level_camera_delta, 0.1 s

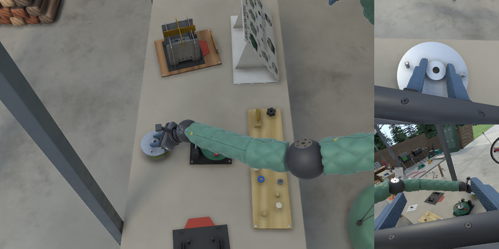R 333 924 1092, -74 7 -67, -66 12 75, 110. L -282 1417 860, -73 65 22, 29 0 96, 32. Camera 1484, -9 83 55, 99 10 0

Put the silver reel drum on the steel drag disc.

R501500499500500500500 L517465497500500500489
